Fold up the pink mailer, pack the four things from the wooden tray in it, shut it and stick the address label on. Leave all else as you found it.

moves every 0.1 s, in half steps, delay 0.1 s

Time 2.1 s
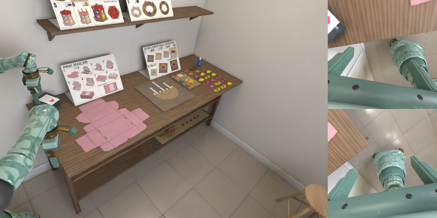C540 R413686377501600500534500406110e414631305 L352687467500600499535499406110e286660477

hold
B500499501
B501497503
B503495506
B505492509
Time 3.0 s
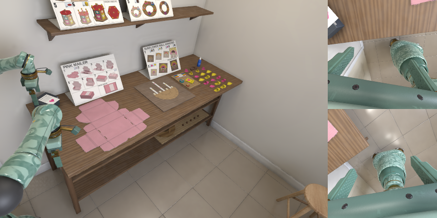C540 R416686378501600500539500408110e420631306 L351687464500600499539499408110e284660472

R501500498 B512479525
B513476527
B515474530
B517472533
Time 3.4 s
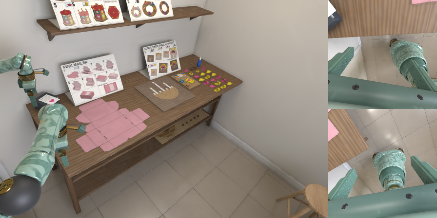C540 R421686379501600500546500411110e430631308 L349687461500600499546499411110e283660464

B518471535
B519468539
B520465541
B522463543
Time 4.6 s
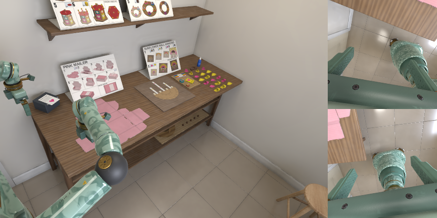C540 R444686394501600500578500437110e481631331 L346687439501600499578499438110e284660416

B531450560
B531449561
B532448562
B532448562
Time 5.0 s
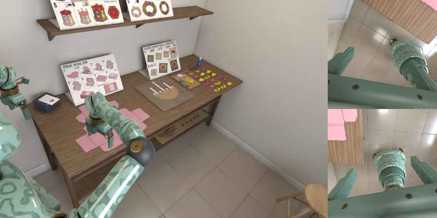C540 R453686403501600500588500452110e499631348 L348687430501600499588499453110e290660396

B533447564
B533448564
B533447564
B534446565
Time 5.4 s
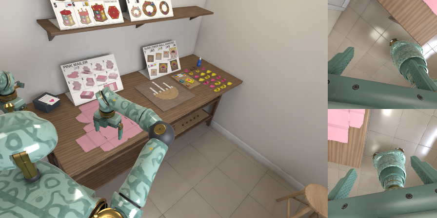C540 R459686415501600500595500470110e515631369 L351687420501600500596499471110e301660377

B534447565
B533446565
B533446565
B533447563
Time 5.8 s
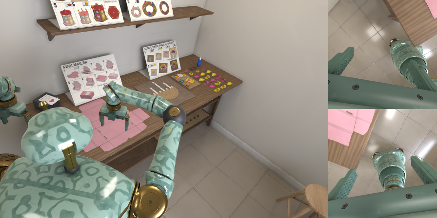C540 R463686427500600500599500490110e528631394 L356687412501600500599499490110e316660359

B534446564
B532448563
B532449563
B532449562
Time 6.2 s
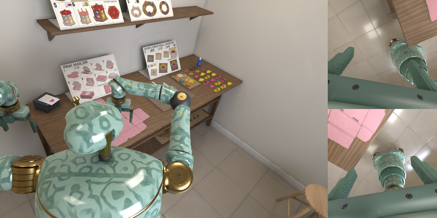C540 R465686440500600500600500509110e535631419 L363687404501600500600499509110e334660345

B531450560
B530451559
B530452558
B529453556
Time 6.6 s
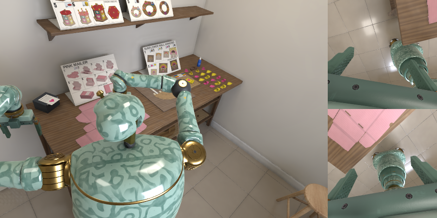C540 R465686452500600500596500527110e537631445 L371687398501600500596499527110e353660334

B527455554
B527455553
B526457551
B524460548
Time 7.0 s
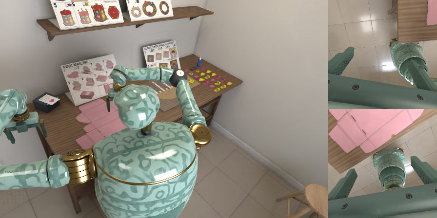C540 R462686463500600501591500542110e534631468 L379687395501600500591499542110e372660328

B524461547
B522463544
B521464543
B520467539
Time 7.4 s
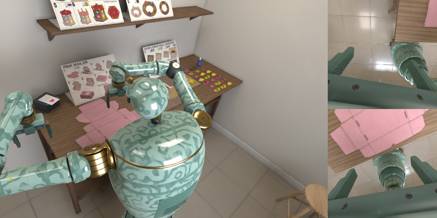C540 R459686472500600501584500554110e530631487 L385687392501600500584499555110e388660326

B519469537
B517471534
B515473532
B514476529
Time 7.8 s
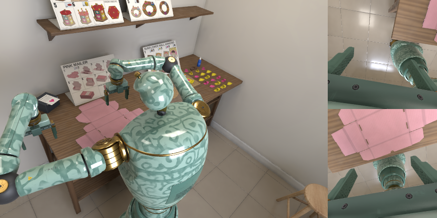C540 R455686478500600501578500563110e524631502 L391687392501600500577499563110e401660326

B513478526
B511480523
B510483520
B508486517
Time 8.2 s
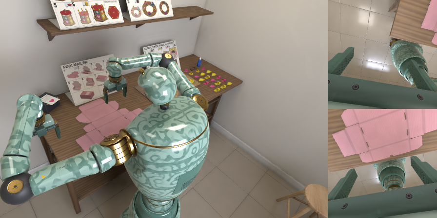C540 R453686483500600500573500569110e519631511 L395687391501600500572499569110e411660326

B506488514
B505491511
B504494507
B502496504
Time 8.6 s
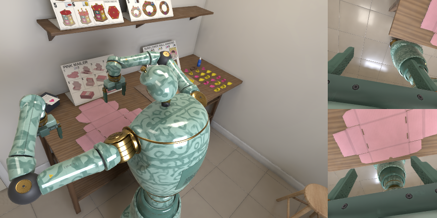C540 R451686484500600501570500572110e515631516 L397687391501600500569499572110e416660327

hold
hold
hold
hold
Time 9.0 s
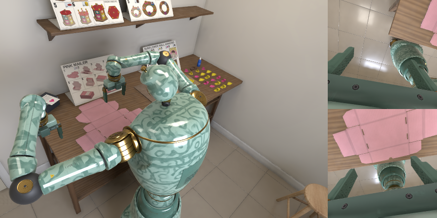C540 R451686484500600501569500572110e515631517 L397687391501600500569499572110e417660327

hold
R500506500 L500506500
R500520500e498512503 L500520500e500512500
R500538500e496524505 L500536500e500522497
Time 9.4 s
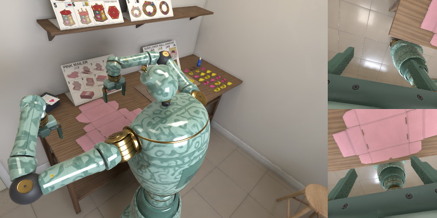C540 R451687485500600501570500572110e515631518 L397688391501600501569499572110e417660327

R499550502498500499500e494536508 L499548502498500499500e501530496
R499546502e493538510 L499548502e501530496
R500540500e495536511 L503540500e502528497
R503534500e495532511 L503534500e502528497
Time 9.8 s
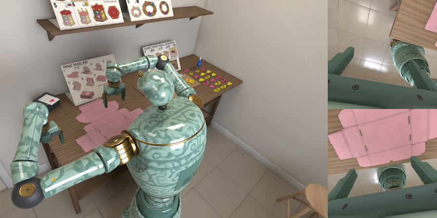C540 R450697485501600500569500572110e514638519 L397698391501600499569499572110e417666326

R503536500e495534511 L501536498e504524495
R500536500e493534510 L501536498e506518495
R501530498e494528508 L501530498e509510494
R504526498e496528509 L503528500e513496492
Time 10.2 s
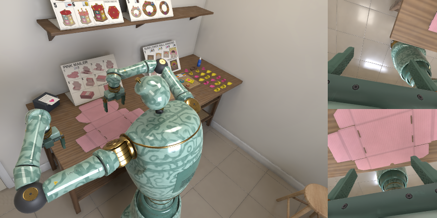C540 R450705485501600500569500572110e512645522 L397706391501600500569499572110e418671325

R503520500502500501500e497524508 L504520498e523470492
R503506500 Le529440494
L503496500502500501500
hold
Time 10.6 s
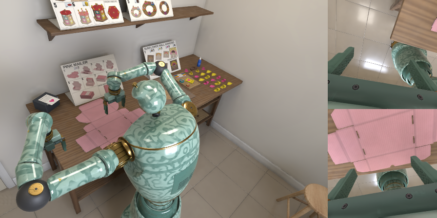C540 R451708485500600501570500572110e512650523 L397709391501600499569500572110e422665324

hold
hold
hold
L500500500
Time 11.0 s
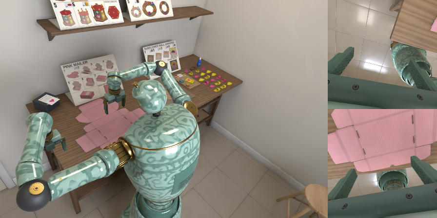C540 R451708485500600501569500572110e512649523 L397709391501600500569499572110e423664323

R501500498 L498506503503502502500e503496500
L495512506506504502500e505498496
L493514510508504503500e505498496
L489520512511506505500e508502493
